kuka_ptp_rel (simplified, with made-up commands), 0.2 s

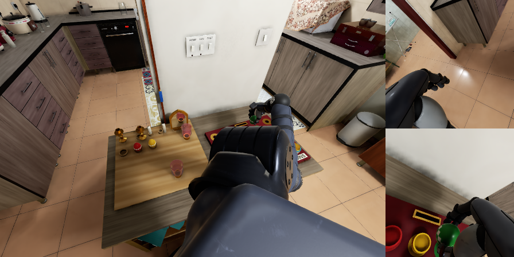R joints -28 29 83 82 44 -70 -18, 89 -773 136, 0 1 -100, 56 -83 0, 34, tips 15 22 124, 24 70 125, 6 70 126, -10 43 56, -22 42 51. L joints 60 92 -67 141 52 -69 69, 399 340 297, 0 0 -100, -98 -20 0, 96, tips 15 12 123, 21 -106 124, 4 -106 125, -13 -107 122, -28 -104 102. Torso joints 815. Base. Head -61 47. Camera 88 -70 726, 33 -60 -73, -88 -48 0

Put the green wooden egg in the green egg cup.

R: PTP_REL {A1 -0.04, A2 2.04, A3 1.68, A4 -9.18, A5 0.63, A6 4.55, A7 -3.52}
R: GRIP(19.0)
L: PTP_REL {A1 -0.01, A2 0.03, A3 -0.01, A4 -0.04, A5 0.01, A6 0.07, A7 -0.04}
